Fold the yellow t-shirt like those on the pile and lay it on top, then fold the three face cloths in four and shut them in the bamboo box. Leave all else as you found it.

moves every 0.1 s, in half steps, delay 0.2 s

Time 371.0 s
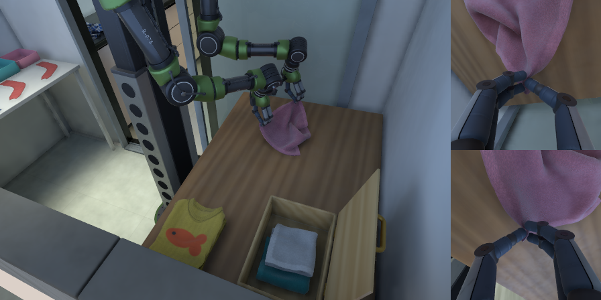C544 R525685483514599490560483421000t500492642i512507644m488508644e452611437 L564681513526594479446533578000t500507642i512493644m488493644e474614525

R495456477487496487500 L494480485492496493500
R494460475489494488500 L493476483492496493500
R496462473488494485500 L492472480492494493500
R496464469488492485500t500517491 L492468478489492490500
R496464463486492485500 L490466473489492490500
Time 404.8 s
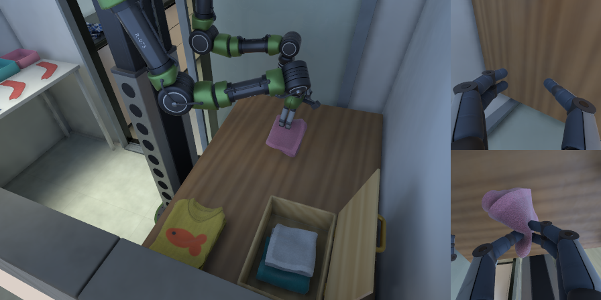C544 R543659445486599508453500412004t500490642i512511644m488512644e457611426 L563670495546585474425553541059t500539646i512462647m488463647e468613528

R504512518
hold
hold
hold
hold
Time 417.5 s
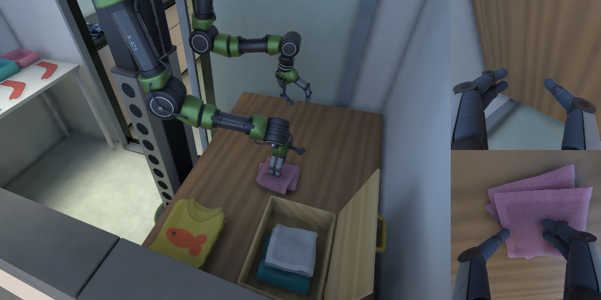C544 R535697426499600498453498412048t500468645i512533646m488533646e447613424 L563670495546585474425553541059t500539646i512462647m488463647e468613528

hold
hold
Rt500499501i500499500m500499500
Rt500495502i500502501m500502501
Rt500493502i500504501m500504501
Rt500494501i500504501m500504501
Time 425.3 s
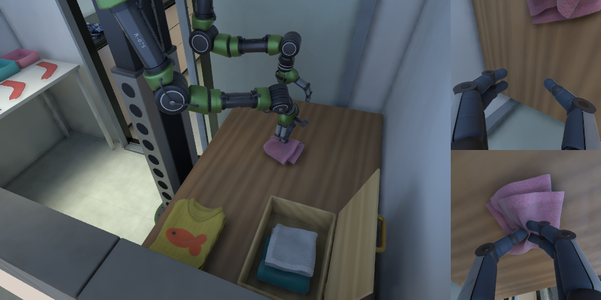C544 R545687456500600501432500427000t500494642i512509645m488509645e450612430 L563670495546585474425553541059t500539646i512462647m488463647e468613528

R490476480511486493500
R489476475511484491500
R488476473513484492500
R485478470513484492500
R485480470514484490500
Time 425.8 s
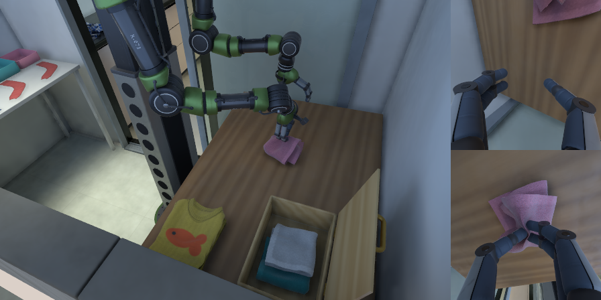C544 R543681452504600507440508420000t500493642i512509645m488508645e445613428 L563670495546585474425553541059t500539646i512462647m488463647e468613528

R484482467514484490500
R482484465514484490500
R484484461514484490500
R482486458514484490500
R482490460513484492500
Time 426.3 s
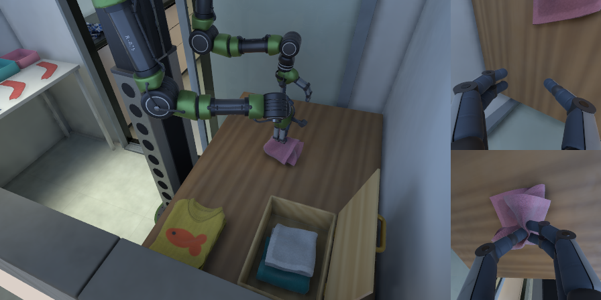C544 R540677446509598517450519416000t500493642i512509645m488508645e441614426 L563670495546585474425553541059t500539646i512462647m488463647e468613528

R485494470
R491496482506492496500
hold
hold
hold
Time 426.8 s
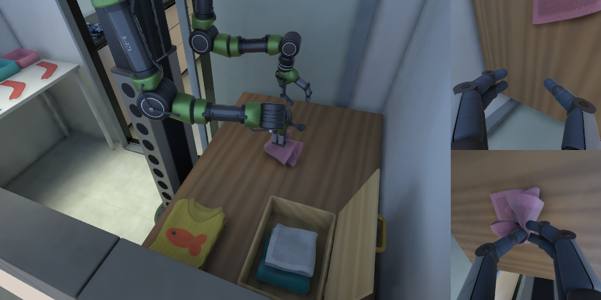C544 R538676441512596524457526414000t500493642i512509645m488508645e440614425 L563670495546585474425553541059t500539646i512462647m488463647e468613528

hold
R496492494503500499500
R490482486508500496500
R486476480510502495500
R482476477513502494500
R480480477513502494500
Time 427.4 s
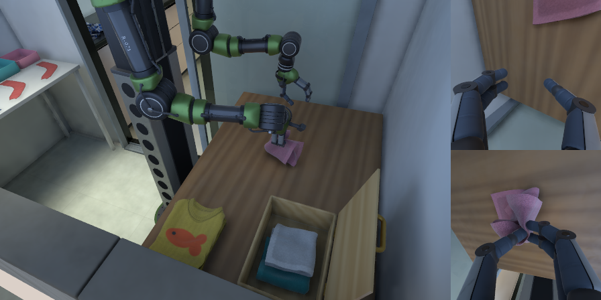C544 R537673439513596526457529414000t500493642i512509645m488508645e438614425 L563670495546585474425553541059t500539646i512462647m488463647e468613528

R479484474513502494500
R479490474513502494500
R478494471513502492500
R477502469513502494500
R474510466513502494500
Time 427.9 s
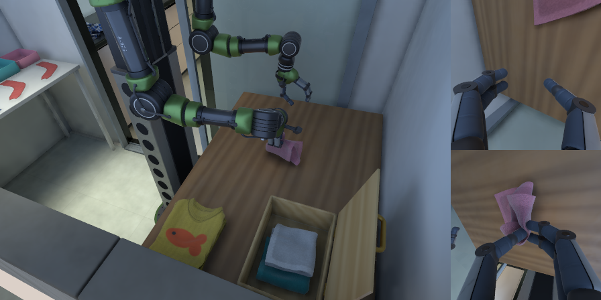C544 R534670434517592534457538418000t500493642i512509645m488508645e434614425 L563670495546585474425553541059t500539646i512462647m488463647e468613528

R472520463513502494500
R470528463513502494500
R471536461511502493500
R471540461511504493500
R472542465511504493500
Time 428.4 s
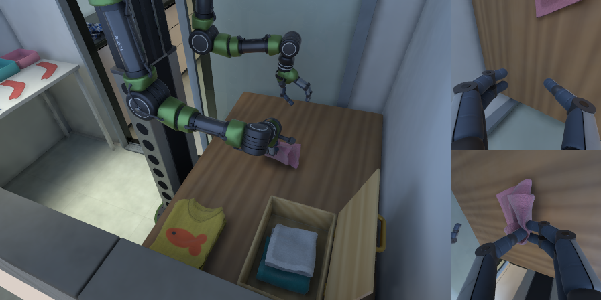C544 R529673428522588542458547422000t500493642i512509645m488508645e432614426 L563670495546585474425553541059t500539646i512462647m488463647e468613528

R475544468510504495500
R479542474509502497500
R482542477507502498500
R484540480505502497500
R485540482503502497500
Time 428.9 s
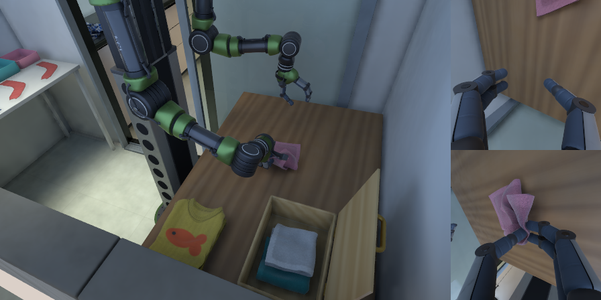C544 R524681422526584547458553426000t500493642i512509645m488508645e434614425 L563670495546585474425553541059t500539646i512462647m488463647e468613528

R486542485503502497500
R487542487503502497500
R491544490503502497500
R492542493503502497500
R495532496
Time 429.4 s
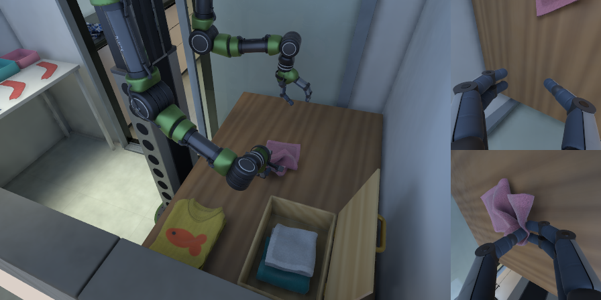C544 R522689419528583549458556429000t500493642i512509645m488508645e436614423 L563670495546585474425553541059t500539646i512462647m488463647e468613528

R496520499503500499500
hold
hold
hold
hold
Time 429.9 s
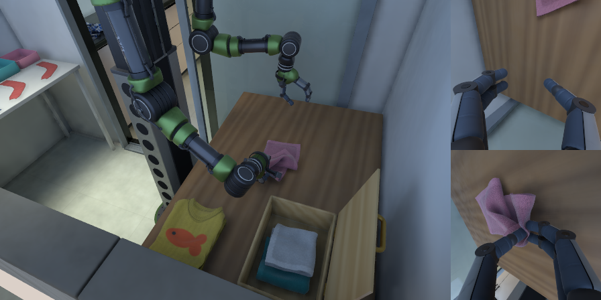C544 R521692418529582550459558430000t500493642i512508645m488508645e438614422 L563670495546585474425553541059t500539646i512462647m488463647e468613528

Rt500516492i500486494m500487494
R498502499t500511495i500491496m500491496
Rt500509496i500492497m500493497
R498504499t500505498i500495498m500496498
R498504499t500498501i500501500m500502500
Rt500493503i500505502m500506502
Rt500492503i500506502m500506502
Rt500492502i500505501
Rt500494500i500505500m500504500
R498502499t500497500
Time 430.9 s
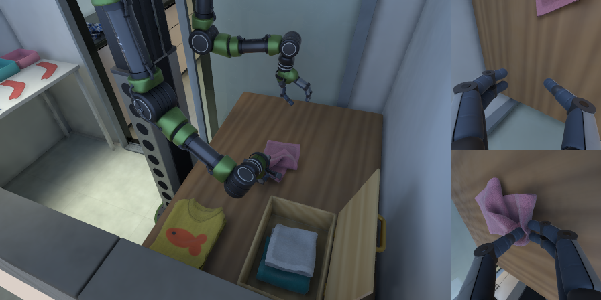C544 R521693418529582550459558430010t500486645i512513647m488514647e438614421 L563670495546585474425553541059t500539646i512462647m488463647e468613528

Ri500502500
hold
Rt500497500i500503500m500503500
hold
R498504499t500498500i500502500
hold
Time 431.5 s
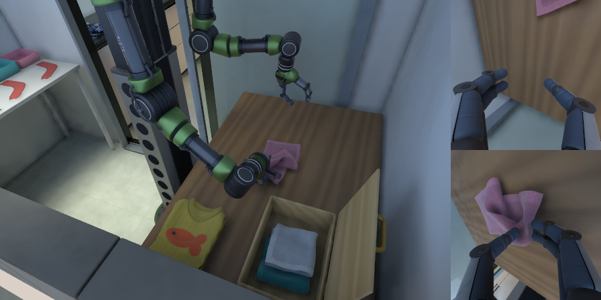C544 R521693418529582550459558430020t500481646i512518647m488518646e438614421 L563670495546585474425553541059t500539646i512462647m488463647e468613528

Rt500499500i500502500m500502500
hold
R499500497
R493494489t500499500
R488486479
R484480473
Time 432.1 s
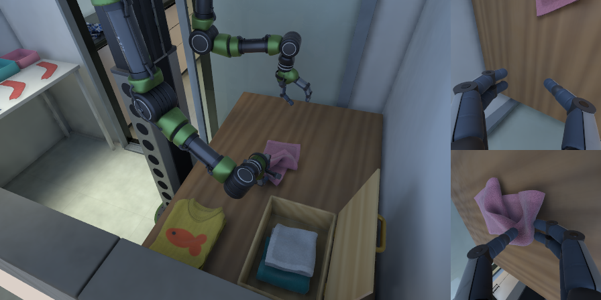C544 R521693418529582550459558430025t500478646i512521647m488521646e438614421 L563670495546585474425553541059t500539646i512462647m488463647e468613528

R484476473
R486472478
R490472486
R496468494492492499500
R500464500484484499500
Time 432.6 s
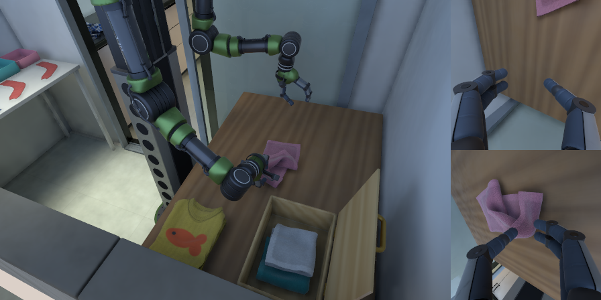C544 R518689413529582550459558430026t500478646i512521647m488521646e436614422 L563670495546585474425553541059t500539646i512462647m488463647e468613528

R504460506477476499500
R509458511475472498500
R512458515475472498500
R513460519475470498500
R514468520474470495500
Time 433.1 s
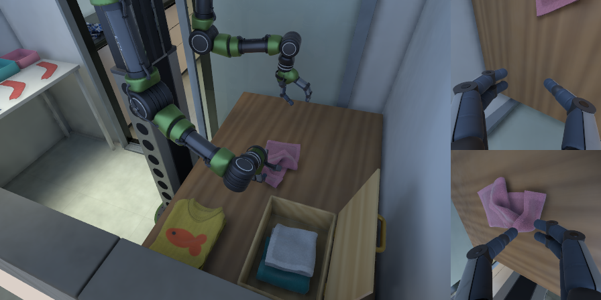C544 R519681413524587543468549419026t500478646i512521647m488521646e435614424 L563670495546585474425553541059t500539646i512462647m488463647e468613528

R516476522474470495500
R515484524477470499500
R516492527478470501500
R519498530480470502500
R521500532480468502500
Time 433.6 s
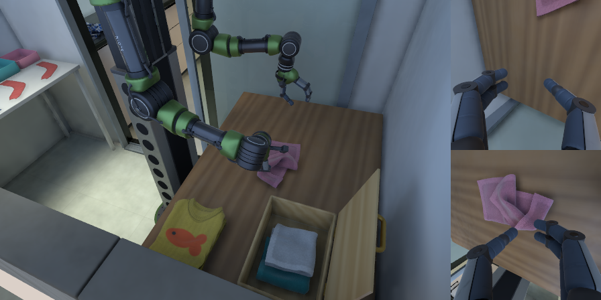C544 R522676417518593533486535407026t500478646i512521647m488521646e436614424 L563670495546585474425553541059t500539646i512462647m488463647e468613528

R523500537482468502500
R524500542482468502500
R527500545482468504500
R528502549480470504500
R531502553480470502500
